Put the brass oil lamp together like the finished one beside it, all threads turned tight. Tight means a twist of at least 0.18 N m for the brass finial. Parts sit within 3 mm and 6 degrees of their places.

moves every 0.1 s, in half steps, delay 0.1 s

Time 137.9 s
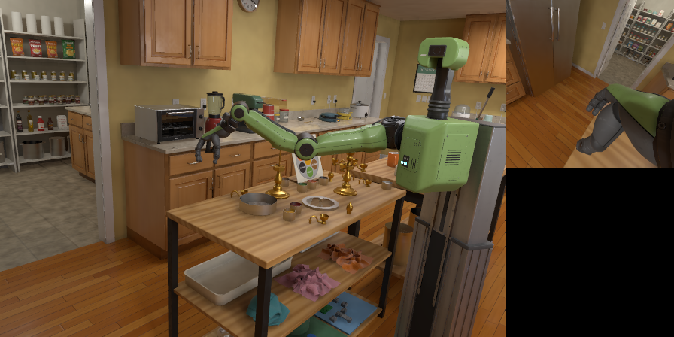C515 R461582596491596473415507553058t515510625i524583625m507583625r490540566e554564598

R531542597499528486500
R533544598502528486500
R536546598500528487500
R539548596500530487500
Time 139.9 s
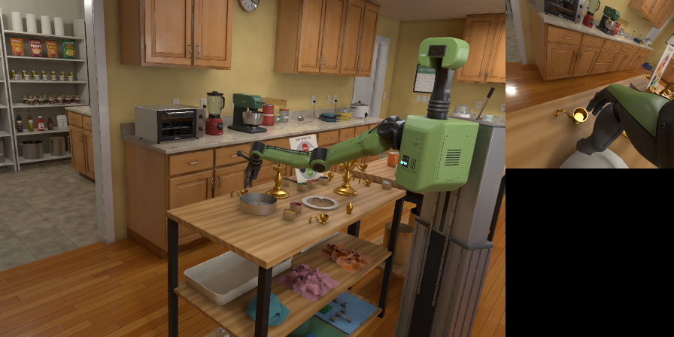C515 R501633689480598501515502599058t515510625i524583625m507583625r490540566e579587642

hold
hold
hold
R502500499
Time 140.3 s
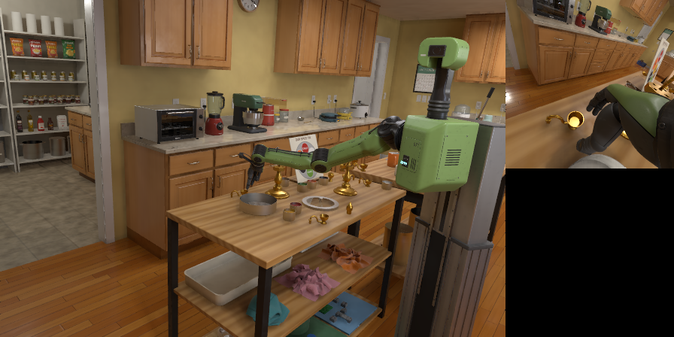C515 R503635692477597504519500598058t515510625i524583625m507583625r490540566e581588644

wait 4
R502500499
hold
hold
hold
R486508515500486500500
R472516533500474500500
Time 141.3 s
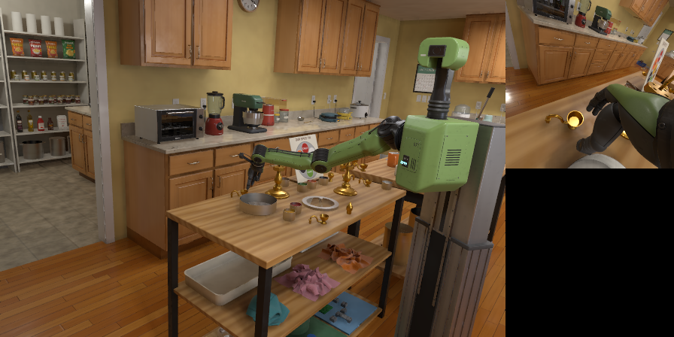C515 R503635692478597504518500598058t515510625i524583625m507583625r490540566e581588644

R469524538500468500500
R473528530501470502500
R485532516501476502500
R495530506501484502500
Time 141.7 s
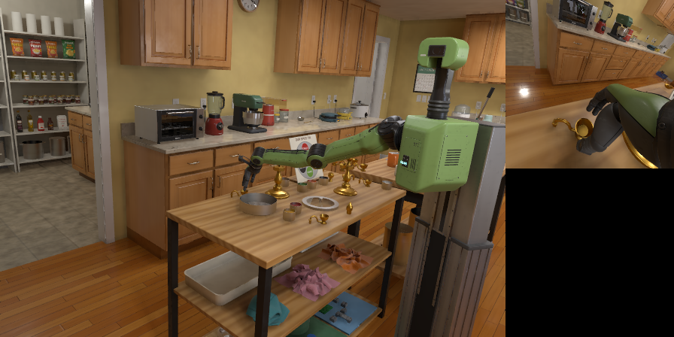C515 R497640699477597499497500600058t515510625i524583625m507583625r490540566e577583642

R498528501500490500500
R500522500500492500500
R500512500
R500504500
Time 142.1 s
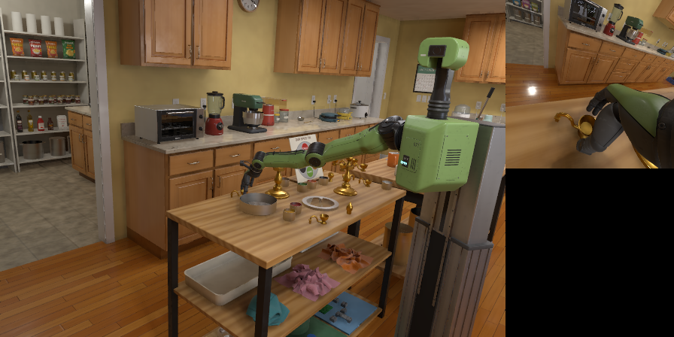C515 R497646699478597498490500599058t515510625i524583625m507583625r490540566e574581641

hold
Rt500504500i500496500m500496500
Ri500495500m500495500
Rt500504500i500495500m500495500
Rt500504500i500495500m500495500
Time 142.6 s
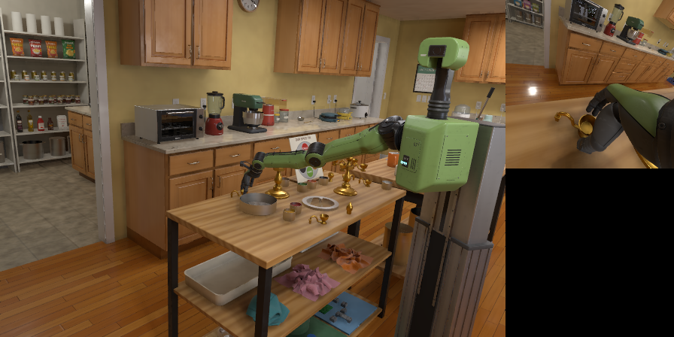C515 R497646699477597498489500599052t515513625i524580625m507580625r490540566e574581641

Rt500504500i500495500m500495500
Rt500504500i500495500m500495500
Rt500504500i500495500m500495500
Rt500504500i500495500m500495500
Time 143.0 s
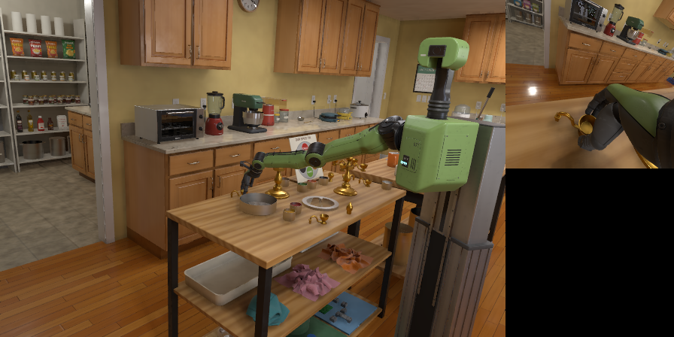C515 R497646699478597498489500599042t515517625i523574626m506574625r490540566e574581641

Rt500505500i500495500m500495500
Rt500505500i500495500m500495500
Rt500501500i500494500m500501500
Rt500505499i500498499m500499499r500500499
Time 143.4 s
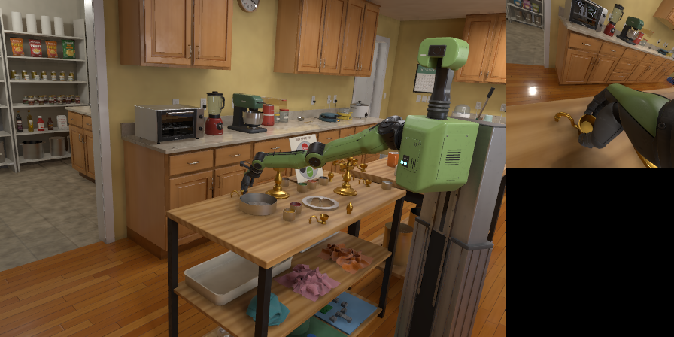C515 R497646699478597498490500599033t515521625i524569626m507569625r490540566e574581641

Rt500511498i500497499m500497499r500500498
Rt501514497i499496499m500495499r500500497
Rt501509498i499496499r500500497
Rt501509498i499494498m499494498r500500497
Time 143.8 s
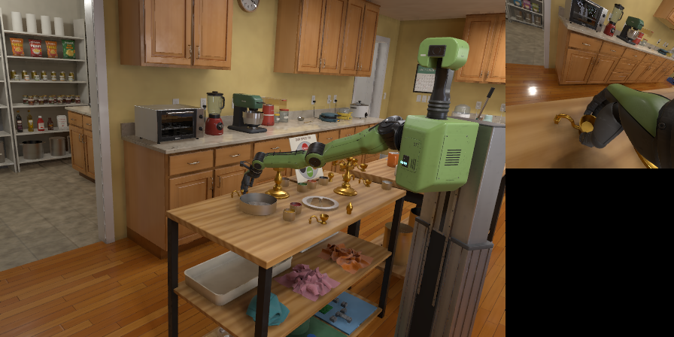C515 R497646699478597498490500599030t515523624i524568626m507569625r490540564e574581641

Rt501509498r500500497
Rt501510498r500500497
Rt501511498i499495499m500495499r500501497
Rr500501497
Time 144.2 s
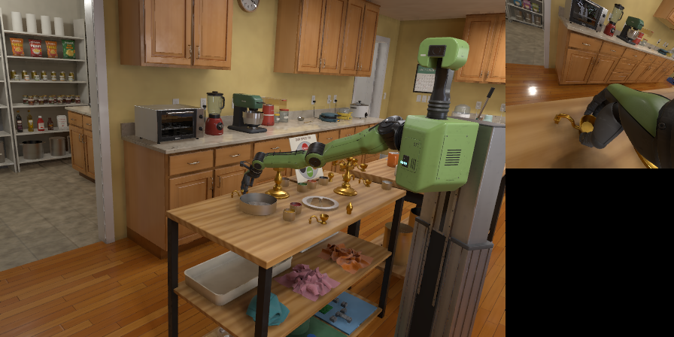C515 R497646699478597498490500599030t515523624i524567625m506568625r490540560e574581641

Rt501512498r500501497
Rm500494498r500501498
R500498500
Ri500494499r500501499
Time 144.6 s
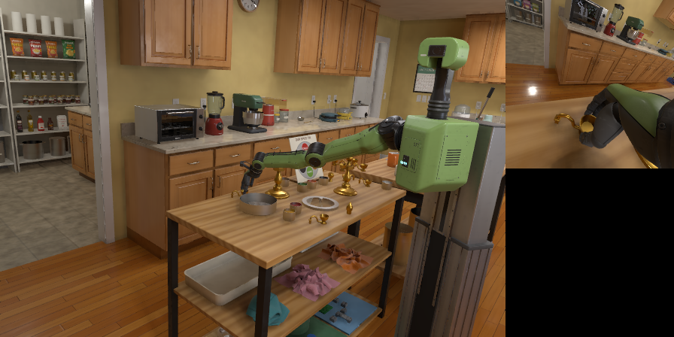C515 R497646699478597498490500599030t515523624i523567625m506568625r490542557e574581641

Rr500501499
Rt501513497
hold
R499490498500502500500i499494498m500493498
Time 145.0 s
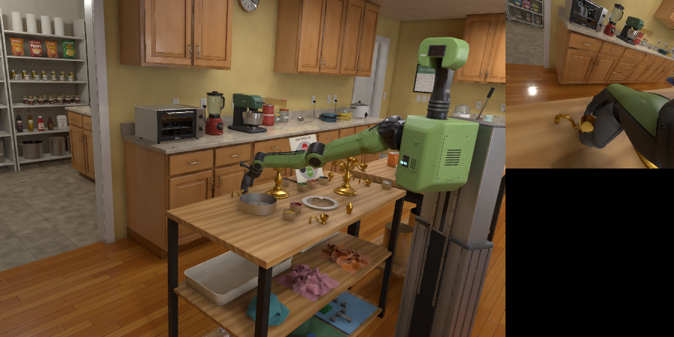C515 R497646699478597498490500599030t515523624i524567625m506568625r490543556e574581641

R499476498500508500500
R500458500500512500500t501513497
R500442500500512500500
R494424499500510500500
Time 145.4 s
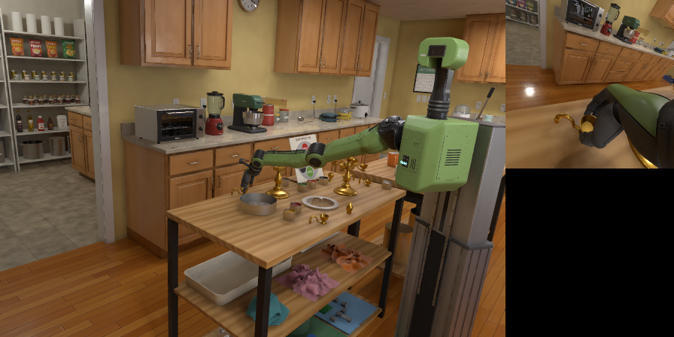C515 R497642699477597498494500600029t515523624i524567625m506568625r490543556e575582642

R487408500
R483396500501500502500
R484394499500494500500
R487392500500492500500
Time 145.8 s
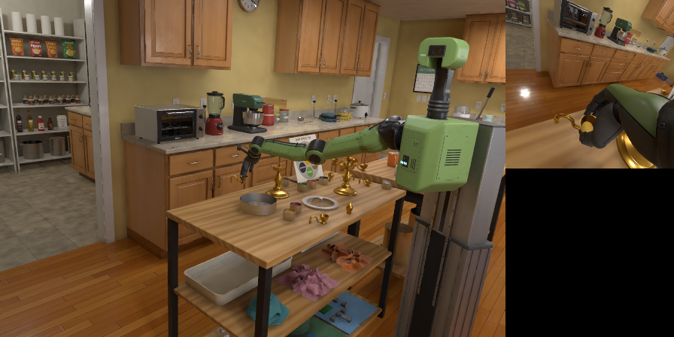C515 R495624699477597500498500600029t515523624i524567625m506568625r490543556e575578644

R492392499500492500500
R497394500500492500500
R503394500500492500500
R507394500500492500500
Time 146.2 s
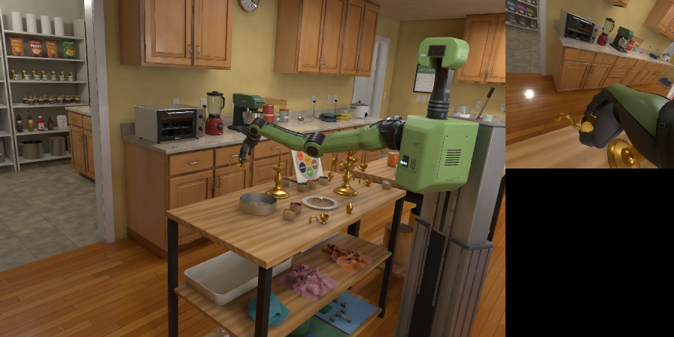C515 R493602699478597499493500600029t515523624i524567625m506568625r490543556e573570646

R513394498500492500500
R517402500500494500500
R519416498500494500500
R514440499500496500500
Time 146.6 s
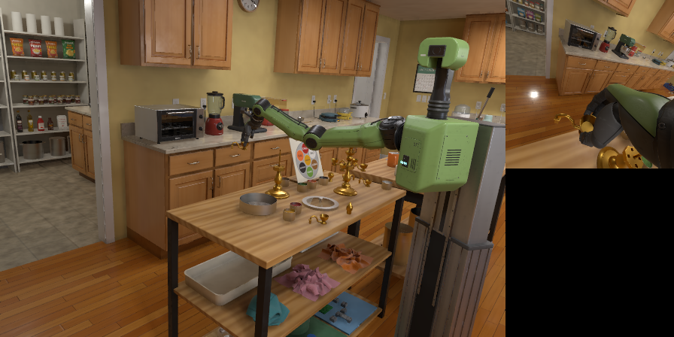C515 R495581699478597498488500599029t515523624i524567625m506568625r490543556e573563648

R507470500
hold
hold
hold
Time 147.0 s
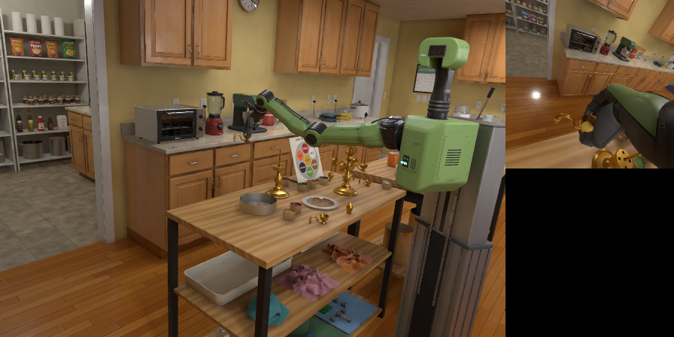C515 R497573699477597497486500599029t515523624i524567625m506568625r490543556e573560649

R500500500500500500500
B497500498
B487500493
B473500484
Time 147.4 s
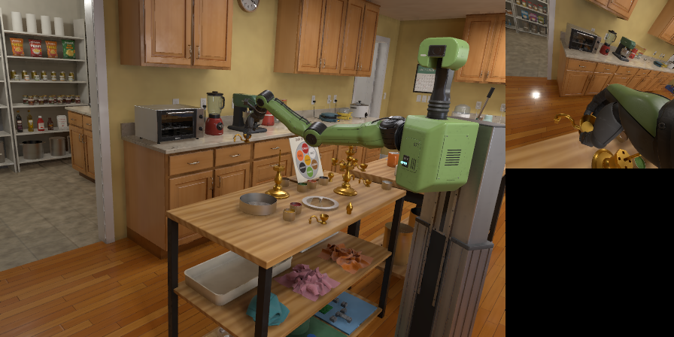C515 R498573700478597497486500599029t515523624i524567625m506568625r490543556e573560649

B458501476
R515492506 B447502469
B439502466
B436502466
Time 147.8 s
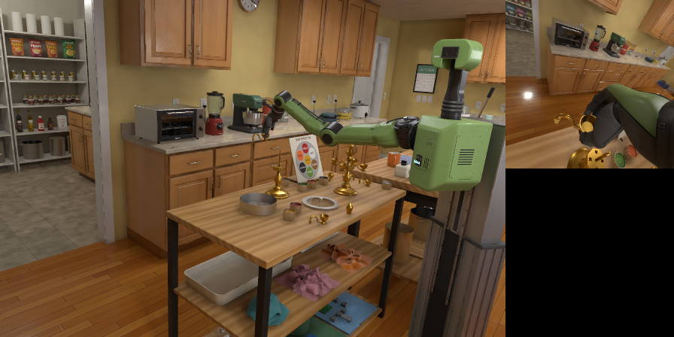C515 R526574716477597499493500600029t515523624i524567625m506568625r490543556e593560659

B437502466
B442502468
B449502472
B460501479
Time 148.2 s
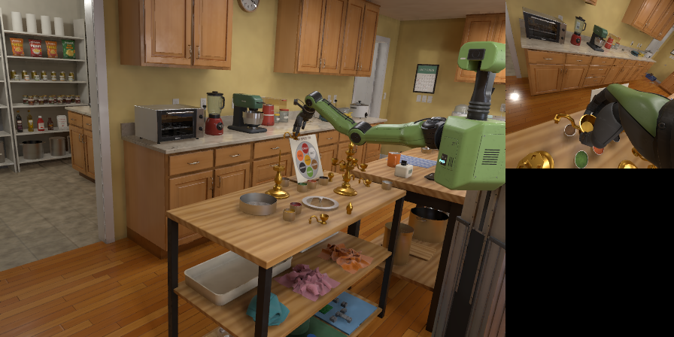C515 R566573735477597501503500600029t515523624i524567625m506568625r490543556e628560671

Rt502513497 B474501487
R490502493
hold
hold
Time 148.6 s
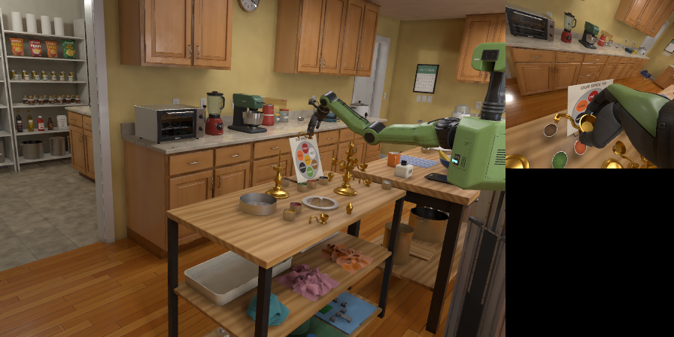C515 R581573740477597501506500600029t516523624i524567625m506568625r490543556e645560676

hold
R508496501
hold
hold
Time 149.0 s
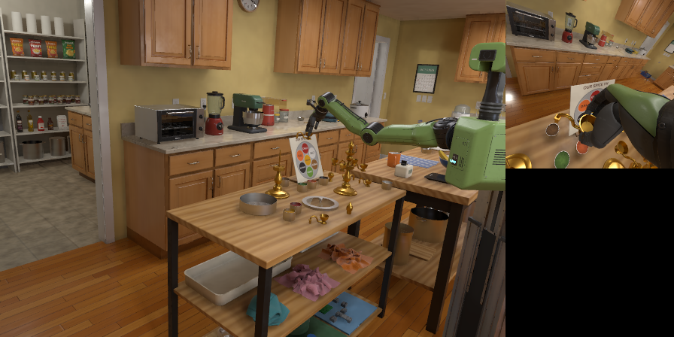C515 R580573740477597502506500600029t516523624i524567625m506568625r490543556e644560676

hold
R478526484500494497500
R463554470498490494500
R453574458497486492500
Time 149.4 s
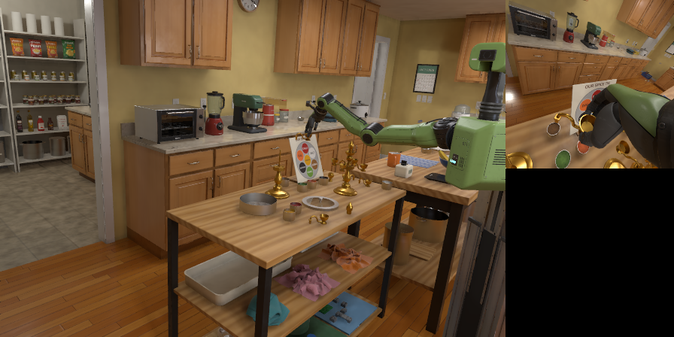C515 R578577738478598501503500600029t516523624i524567625m506568625r490543556e644561675

R451576454497486492500
R454578452500484493500
R460578453498486494500
R468570457498488494500
